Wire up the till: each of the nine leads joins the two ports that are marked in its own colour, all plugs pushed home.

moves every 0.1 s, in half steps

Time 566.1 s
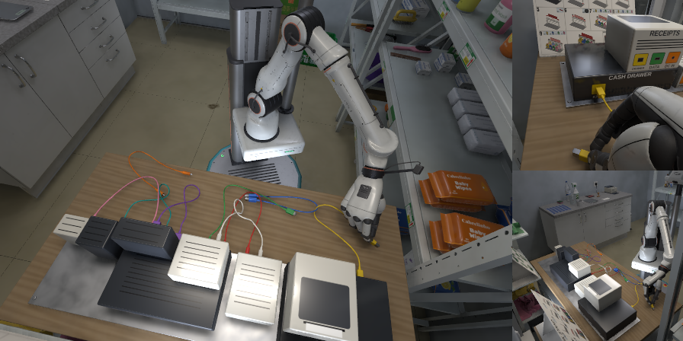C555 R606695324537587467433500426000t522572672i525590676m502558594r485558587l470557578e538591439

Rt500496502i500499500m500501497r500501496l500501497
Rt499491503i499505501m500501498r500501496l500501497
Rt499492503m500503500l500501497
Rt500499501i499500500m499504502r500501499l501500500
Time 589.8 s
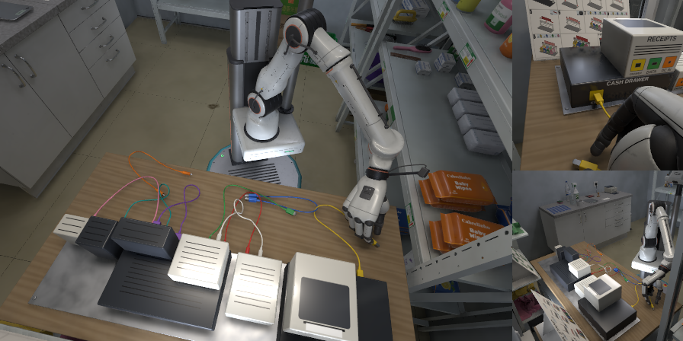C555 R605693321535587466430500429009t522545676i522588678m509562606r486557594l470555585e539592437

R499528498
R497514502
R497506502
hold
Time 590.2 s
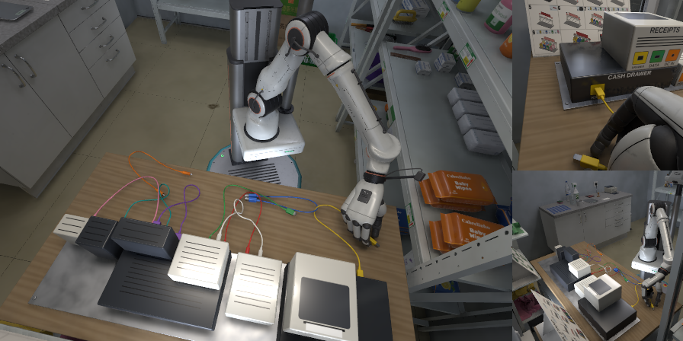C555 R605698321535587465430500429009t522545676i522588678m509562606r486557594l470555585e541593435

R498500501
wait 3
Rt499504500i500496500
hold
Rt500504500i500496500
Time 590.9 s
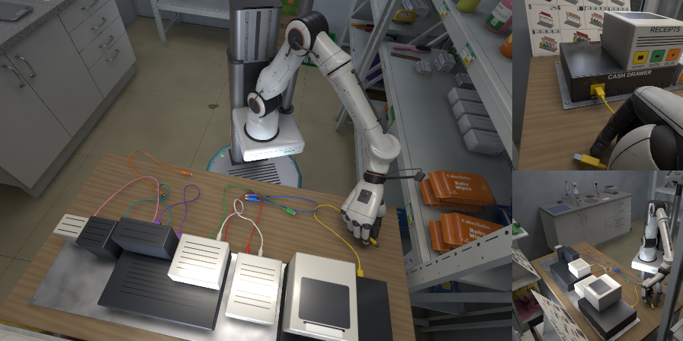C555 R605698321535587465430500429005t521547676i522585678m509562606r486557594l470555585e541593435

Rt500504500i500496500
Rt500504500i500496500
Rt500504500i501496500
Rt500501500i500499500
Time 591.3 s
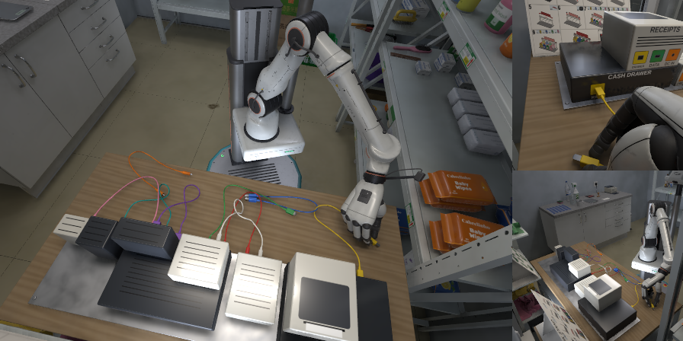C555 R605698321535587465430500429000t521551677i522582678m509562606r486557594l470555585e541593435

Rt500506498i501493498m500500498r500500498l500501498
Rt501511496i502488496m500499495r500500496l500500496
Rt501514495i502485494r500500496l501500496
Ri502486495m500500495r500500496l501501496
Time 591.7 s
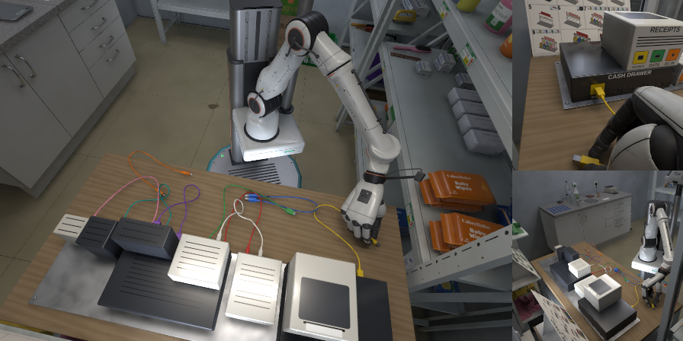C555 R605698321535587465430500429000t521552676i523580678m509561602r486557591l470555581e541593435

Rt501514496i502486495m500500495r500500496l501501496
Rr500500496
Rm500500496r500501496l500501497
Rt502515495m500500496r500501496l500501497
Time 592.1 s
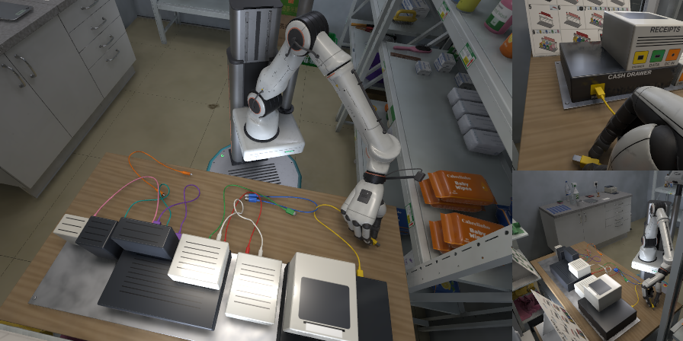C555 R605698321535587465430500429000t521552676i523580678m509561597r486557586l470557577e541593435

R497480502i503485495m500500496r499501496l500501497
R497454502m500500496r499501496l500501497
R486444500502504492500
R469456497507510478500i502484494m500501497r500502498l500501498
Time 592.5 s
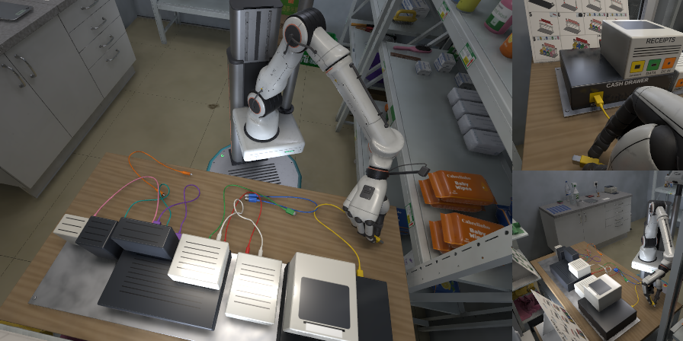C555 R604691321537586465429502430000t522553676i524580678m509562592r486558581l469558573e538592438

R459472493510514472500
R458480495510516469500m500502498r500502499l500501499
R462486497510516469500
R464486497512516471500
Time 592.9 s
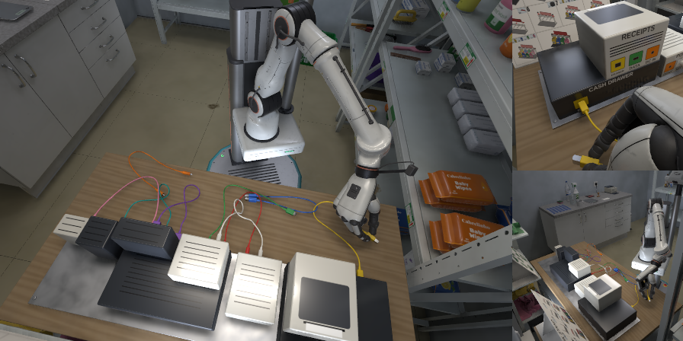C555 R597686319551579466424523439000t521553676i523580678m509564589r486560580l469560572e531589442

R467488498512516471500
R467490498512516471500
R467492498512516471500
R469494497512516471500
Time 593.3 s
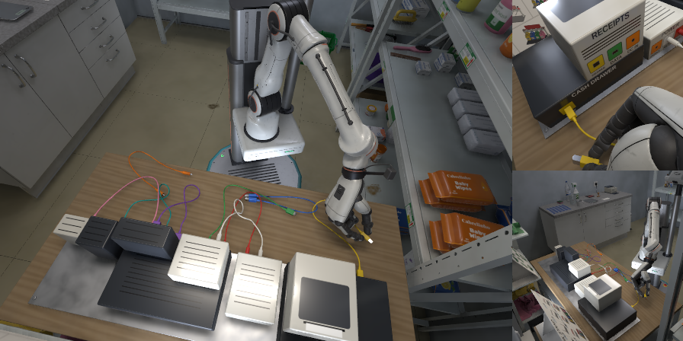C555 R591683319564569465425545452000t521553676i523580678m509564589r486561580l469560572e526588445

R469494497510516469500
R470494498510516469500
R471494500510514472500
R471496500512514471500
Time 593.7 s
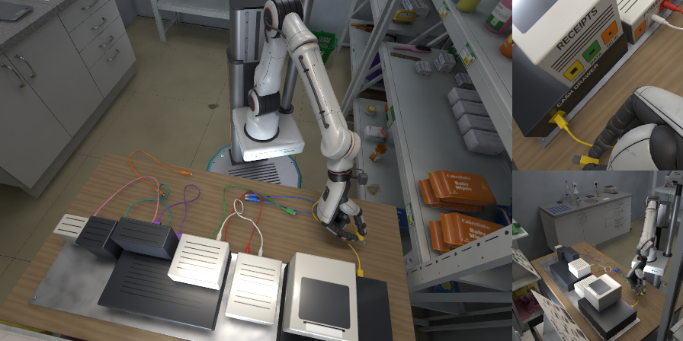C555 R585682318574556461432565465000t521553676i523580678m509564589r486561580l469560572e523588447

R470496498510516469500
R473496499510516469500
R473496499512516471500
R474494498512516471500
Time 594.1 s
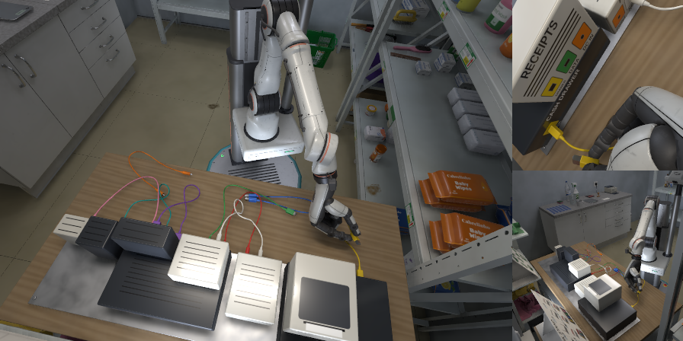C555 R580681317579543456444580477000t521553676i523580678m509564589r486561580l469560572e521587448

R473494499510516469500
R473494499510514469500
R472494497509514470500
R472494497510516469500
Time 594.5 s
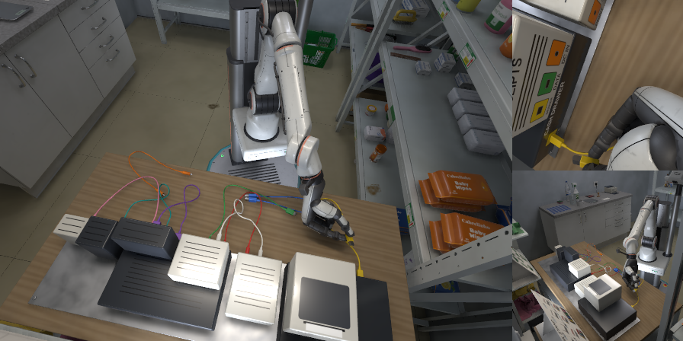C555 R574679316582527449464593491000t521553676i523580678m509564589r486561580l469560572e520587448

R470494498510516469500
R469492497510516469500
R467494493510516469500
R466494489510516472500
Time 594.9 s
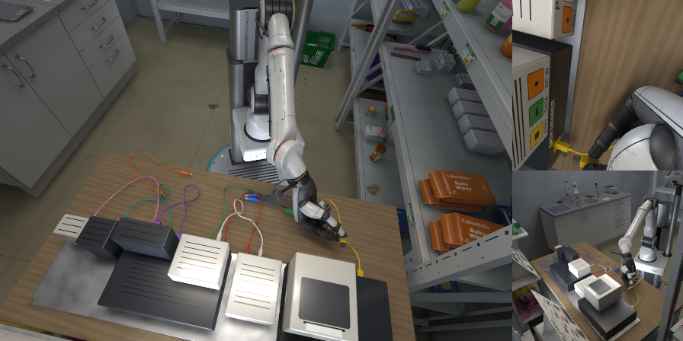C555 R567677314579512440486599502000t521553676i523580678m509564589r486561580l469560572e519587447

R471492481507512478500
R479494476504506488500
R488498479501502494500
hold
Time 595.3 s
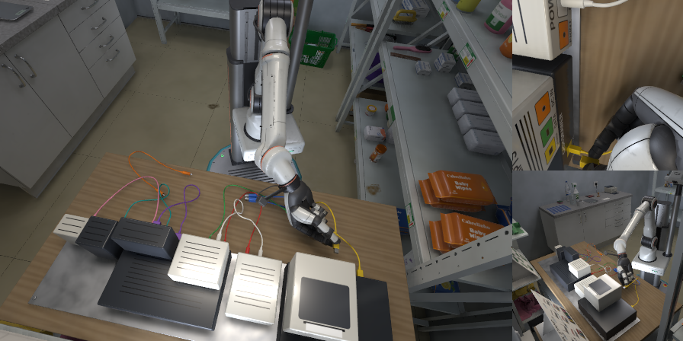C555 R563676309576506436497600506000t521553676i523580678m509564589r486561580l469560572e518588443

hold
hold
hold
hold
R501498502
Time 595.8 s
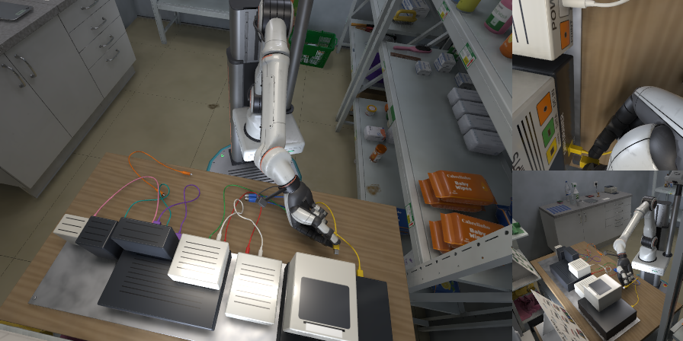C555 R563676309576506436497600506000t521553676i523580678m509564589r486561580l469560572e518588443

hold
hold
R496502486501500497500
R492504470
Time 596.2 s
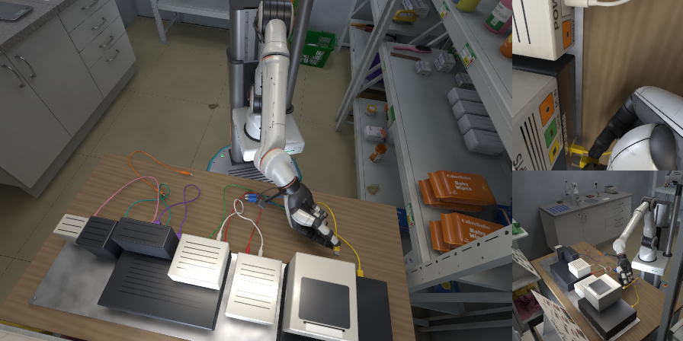C555 R563676308576505435498600506000t521553676i523580678m509564589r486561580l469560572e518588442

R491504461499500496500
R491502465499502496500
R494500480
hold
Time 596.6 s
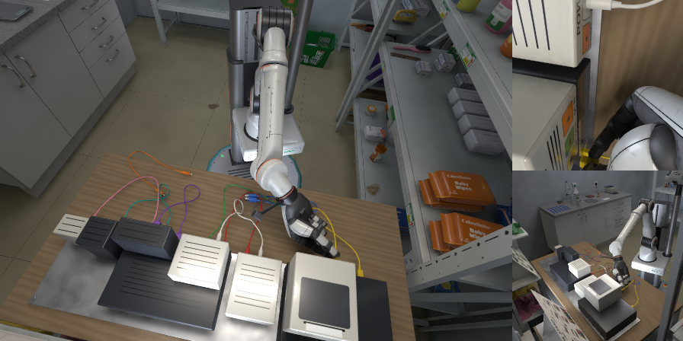C555 R561677301576504435501600506000t521553676i523580678m509564589r486561580l469560572e517590435

R498498501500500500500
hold
Rt503515496r499501499
hold
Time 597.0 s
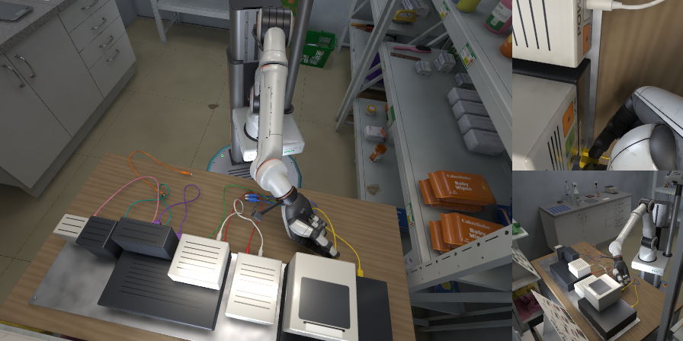C555 R561677301576504435500600507000t522552676i523580678m509564589r486561579l469560572e517590435

R501496502
hold
R499496498498500501500
R498498497
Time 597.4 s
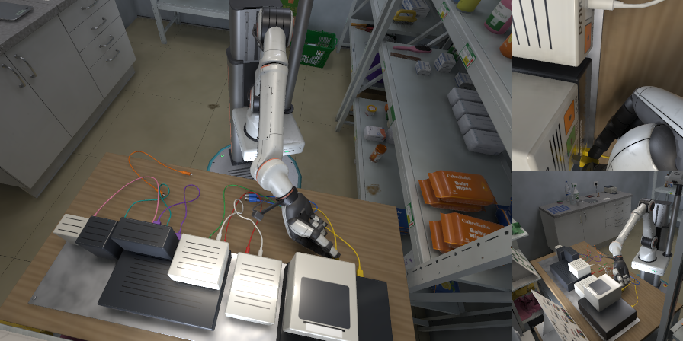C555 R561676301576504435500600506000t522553676i523580678m509564589r485561579l469560572e517590435

R499498496
R498498494
hold
hold
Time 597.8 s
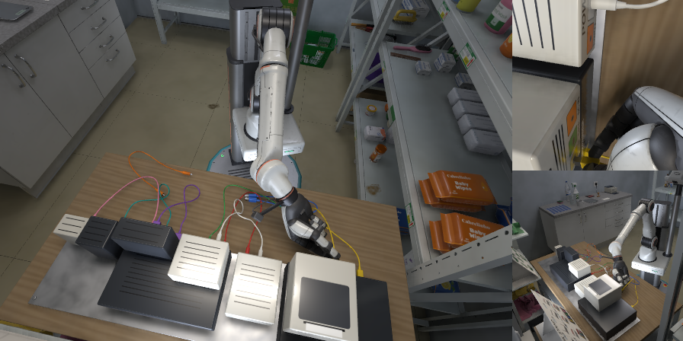C555 R561677300576504435500600506000t521552677i523580678m509564589r485561579l469560572e517590434

hold
Rt502516495
hold
hold
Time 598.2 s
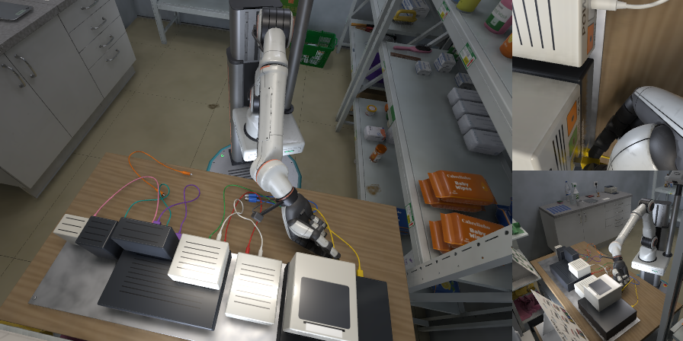C555 R561677300576504435500600506000t520552676i523580678m509564589r485561579l469560572e517590434

hold
hold
hold
hold
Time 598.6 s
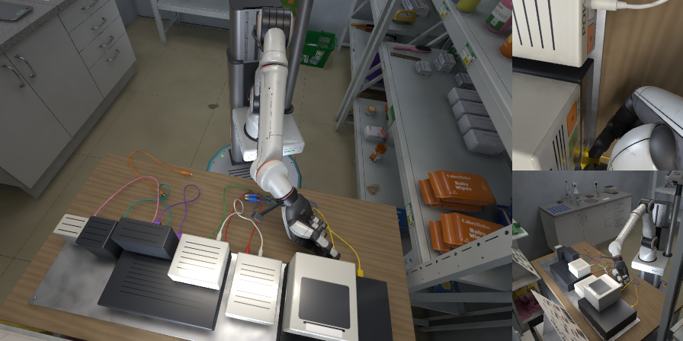C555 R561677300576504435500600506000t520552676i523580678m509564589r485561579l469560572e517590434

hold
hold
hold
hold
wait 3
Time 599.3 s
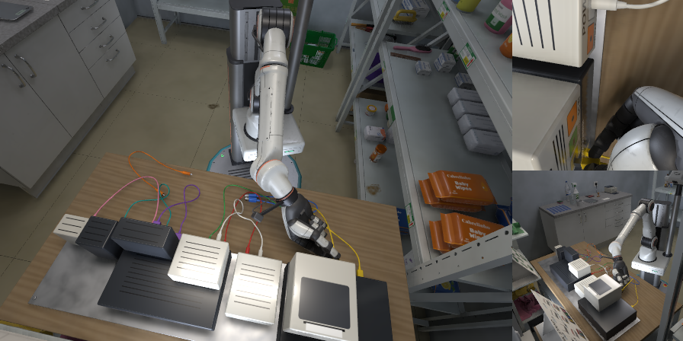C555 R561677300576504435500600506000t520552676i523580678m509564589r485561579l469560572e517590434

hold
hold
R499498503
R502498506
R501498509
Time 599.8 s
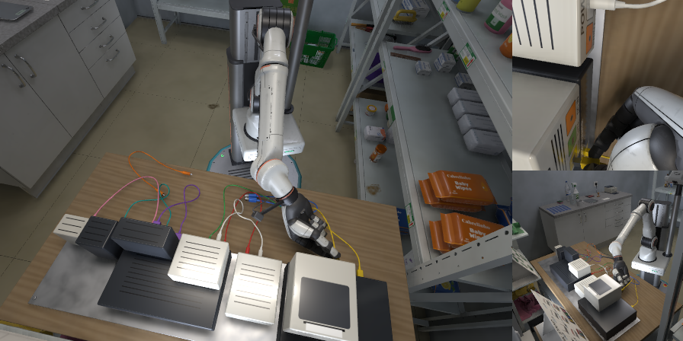C555 R561677300576504435500600506000t521552677i523580678m509564589r485561579l469560572e517590434

R501498509
R503500505
R505500504
R504500502
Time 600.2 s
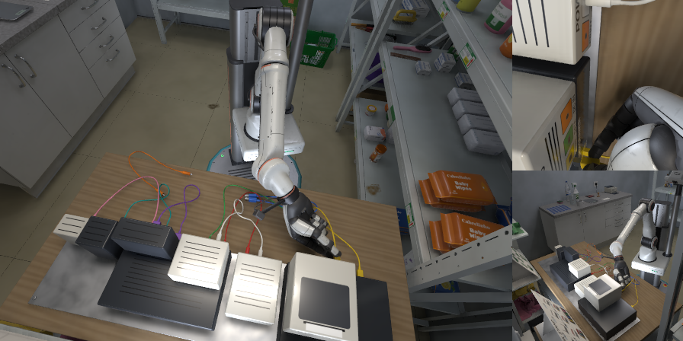C555 R562677301576504435500600506000t521552677i523580678m509564589r485561579l469560572e517590435

hold
hold
hold
hold
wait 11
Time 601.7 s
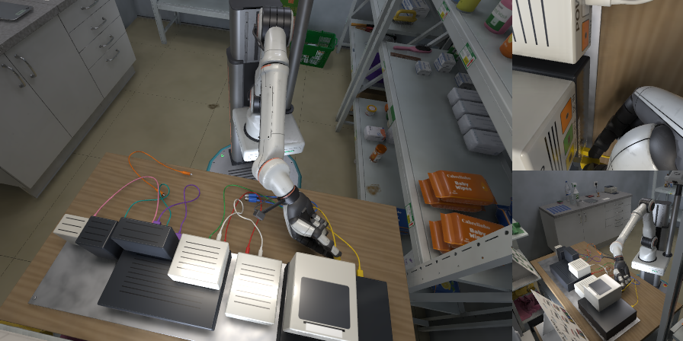C555 R562677301576504435500600506000t521552677i523580678m509564589r485561579l469560572e517590435

R501498502506514501500
R501496502511524502500
R502494499508518502500
R499498496
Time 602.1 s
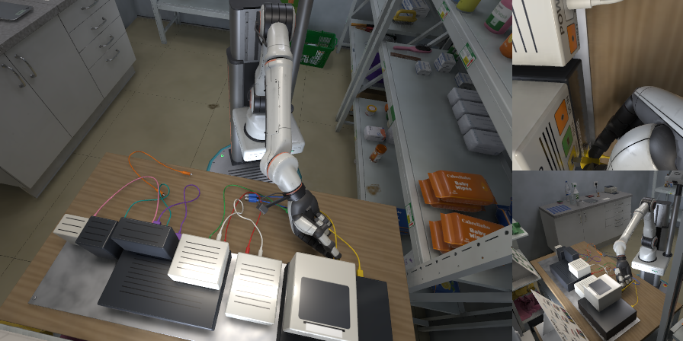C555 R562676301568508427500599511000t521552677i523580678m509564589r485561579l469560572e519589438

R498500494
R497498495
hold
R499498498
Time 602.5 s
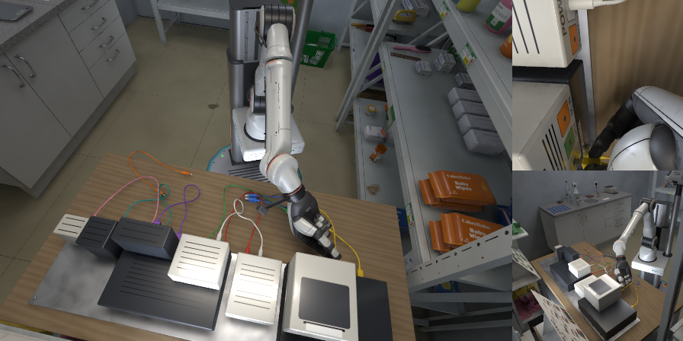C555 R562677300568508427500599511000t519553676i523580678m509564589r485561579l469560572e519589438

hold
hold
R499498498
hold
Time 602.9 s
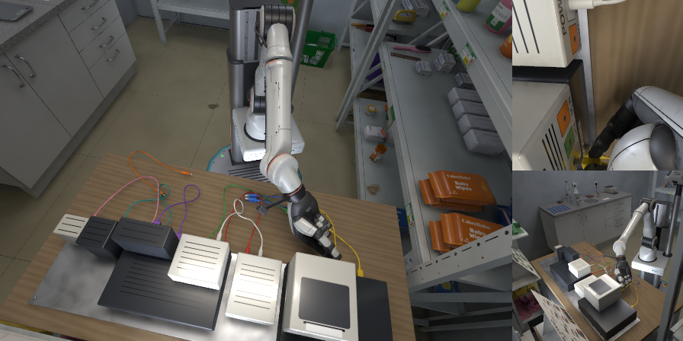C555 R562677300568508427500599511000t519553676i523580678m509564589r485561579l469560572e519589438

hold
hold
hold
hold
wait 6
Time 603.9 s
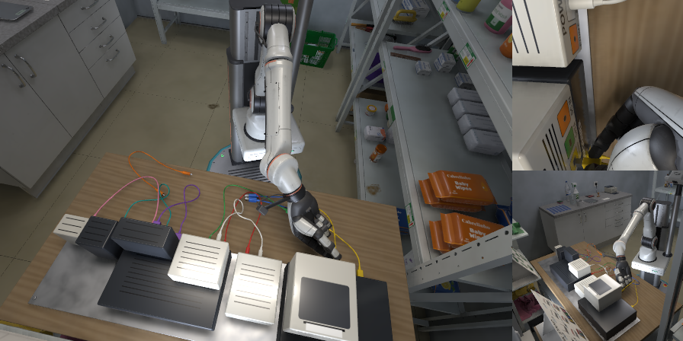C555 R562677300568508427500599511000t519553676i523580678m509564589r485561579l469560572e519589438

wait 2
R498498497
R499498496
R499498496
hold
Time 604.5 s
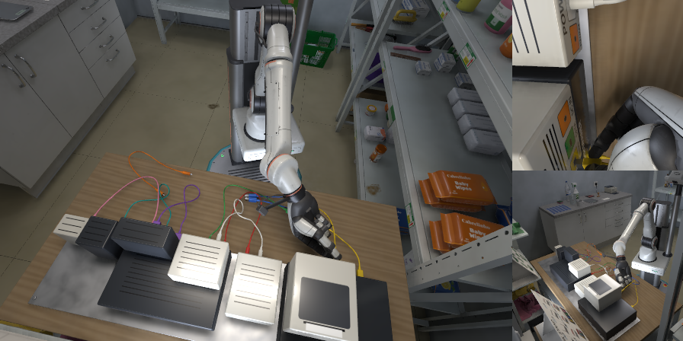C555 R562677299568508427500599511000t518553676i523580678m509564589r485561579l469560572e519589437

hold
hold
hold
hold
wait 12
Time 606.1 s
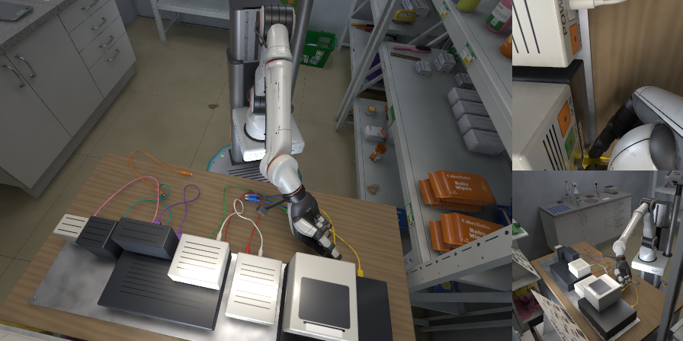C555 R562677299568508427500599511000t518553676i523580678m509564589r485561579l469560572e519589437

hold
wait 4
R498496501
R501496504
R502498506
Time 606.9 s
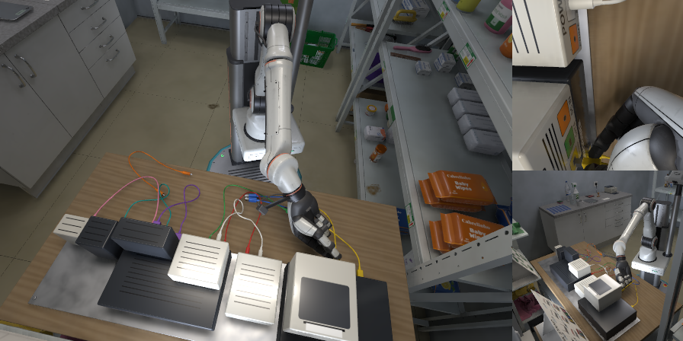C555 R562677300568508427500599511000t519553676i523580678m509564589r485561579l469560572e519589438

R500498507
R494496506
R491496504
R492498503
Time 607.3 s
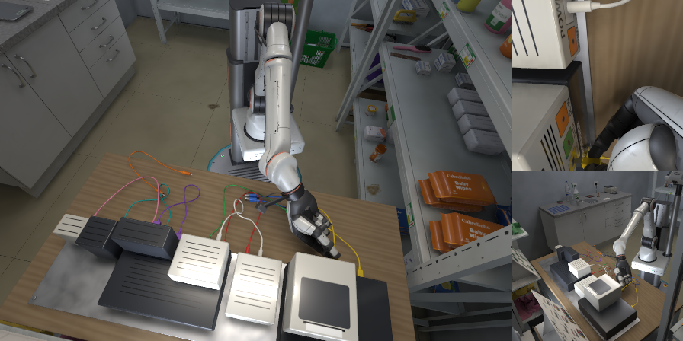C555 R561676301568508427500599511000t520552676i523580678m509564589r485561579l469560572e518589439

hold
hold
R498498501500502500500
hold
hold
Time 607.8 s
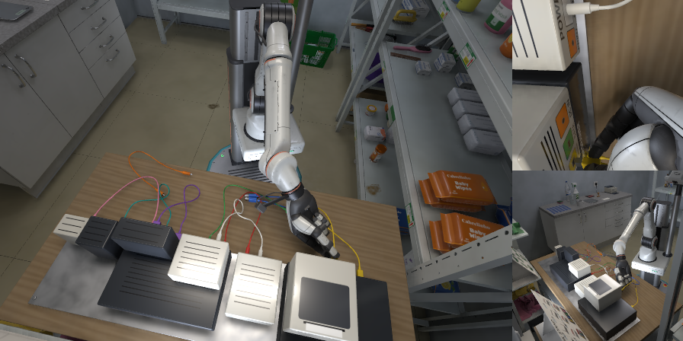C555 R560676301567508427500599511000t520552676i523580678m509564589r485561579l469560572e518589439

hold
hold
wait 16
R502496499
R502496496
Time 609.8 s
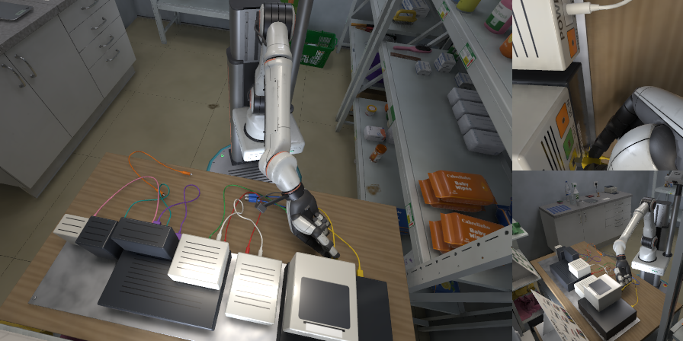C555 R561676301567508426500599511000t520552676i523580678m509564589r485561579l469560572e518589439

R501498494
R498498494
R498498494
R498498494
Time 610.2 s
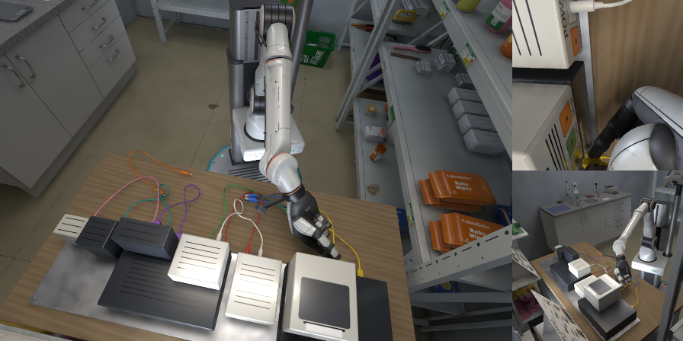C555 R561676299568508427500599511000t518553676i523580678m509564589r485561579l469560572e518589438

R498498494
hold
hold
hold
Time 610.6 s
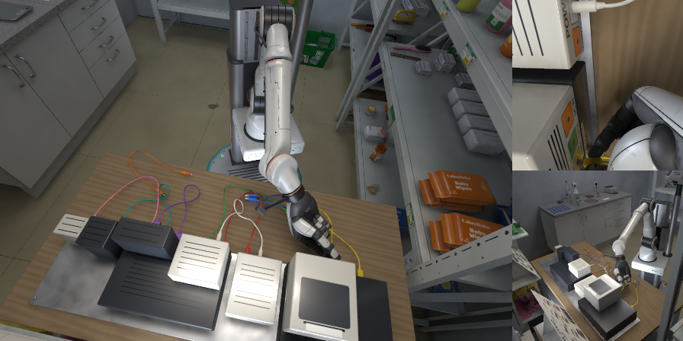C555 R561676299567508427500599511000t519553676i523580678m509564589r485561579l469560572e518589437

hold
hold
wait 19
R499498498
R499498496
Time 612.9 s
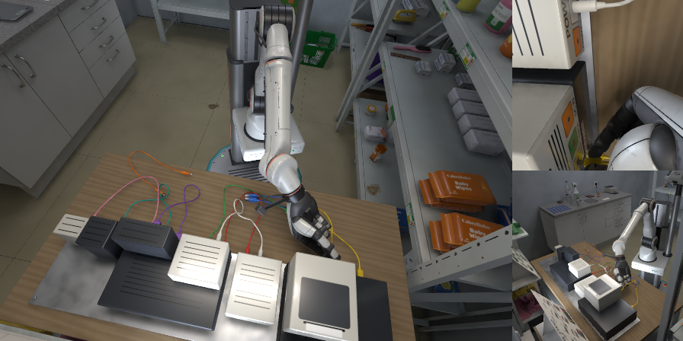C555 R561676299567508427500599511000t519553676i523580678m509564589r485561579l469560572e518589437

hold
R498498497
hold
hold
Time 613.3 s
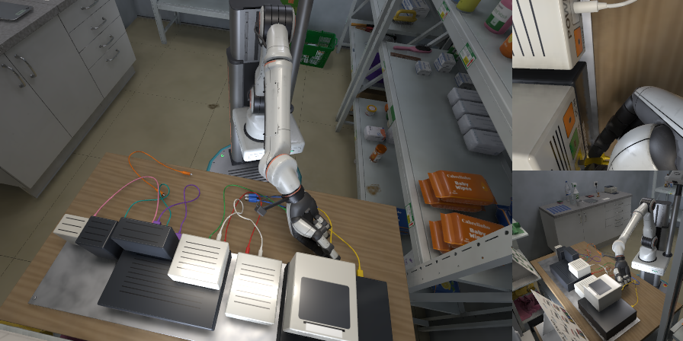C555 R560676298567508427500599511000t519553676i523580678m509564589r485561579l469560572e518589437

hold
hold
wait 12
R499496496
hold
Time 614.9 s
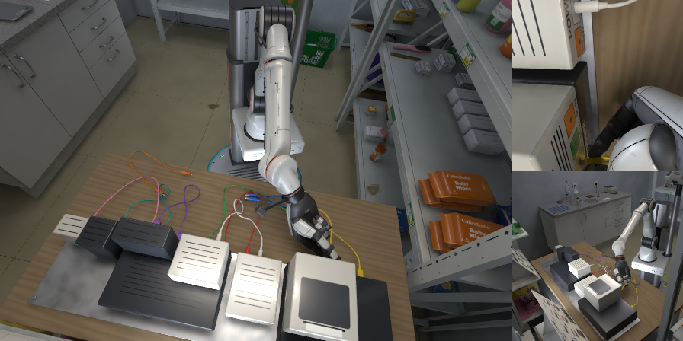C555 R560676298567508427500599511000t519553676i523580678m509564589r485561579l469560572e518589437

R499498496
hold
hold
hold
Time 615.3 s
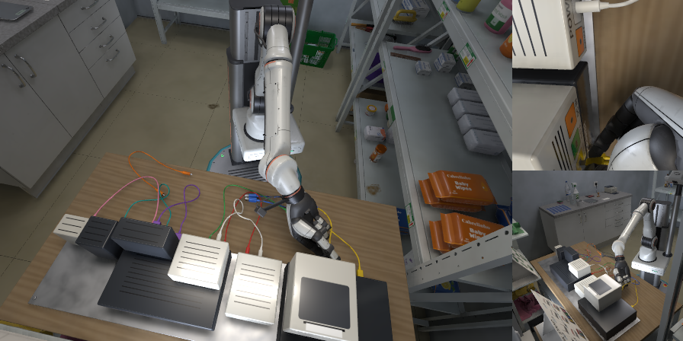C555 R560676298567508427500599511000t519553676i523580678m509564589r485561579l469560572e518589436

hold
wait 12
R498496497t504519493i503481493
R498496494501502502500t505525490i505475490
R500496493503502501500t505526490i505474489
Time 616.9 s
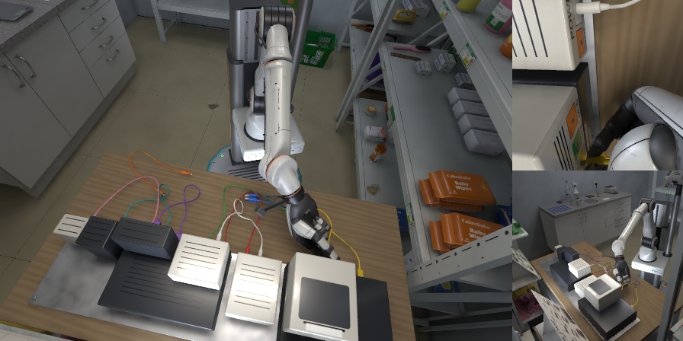C555 R560676297567509426499599512000t518554675i526580678m509564589r485561579l469560572e518590436

R500496493
R499496491503500498500
R499496488i501474489
R499496488503500501500
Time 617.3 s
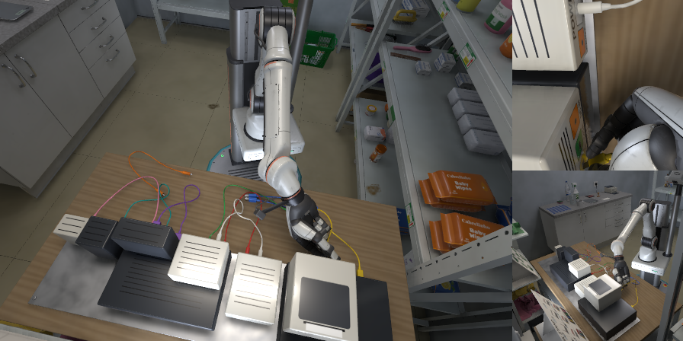C555 R560676297567511427500599515000t513556674i527579678m509564589r485561579l469560572e518590435

hold
hold
hold
R502498492497502492500
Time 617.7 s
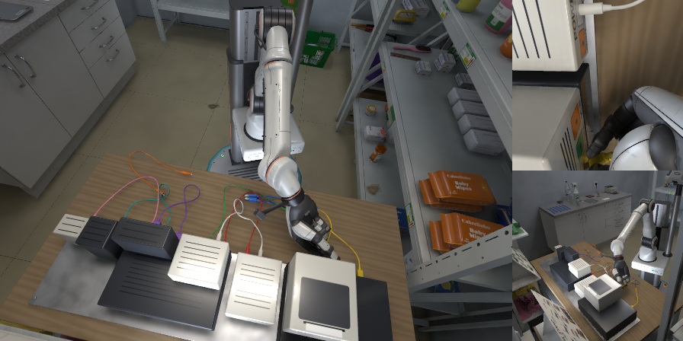C555 R560676297567512427500599515000t513556674i527579678m509564589r485561579l469560572e518590435

R501500490494502484500
R501502487495500482500
R501500487496500486500
R502494489498502504500
